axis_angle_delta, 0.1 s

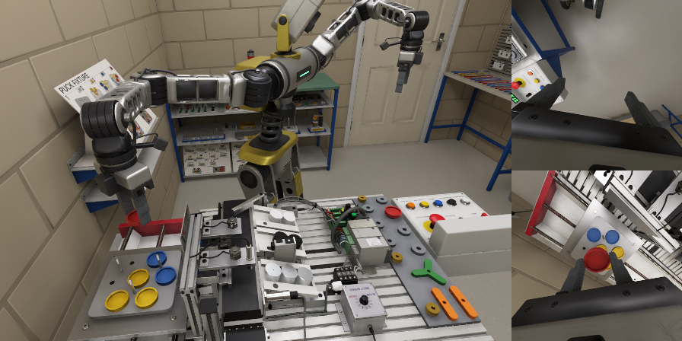R 48 -694 1097, 0 0 -100, 100 -5 0, 45. L 396 244 1162, 0 0 -100, 0 100 0, 110. Base. Camera 520 -954 1485, -47 71 -53, 85 53 -4

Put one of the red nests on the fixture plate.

right position: -3.6 -1.5 -3.3; rotation: 0.00 0.00 1.00 3.5; gripper: 3.6
left position: 0.0 0.0 0.0
base: 0.0 0.0 0.0
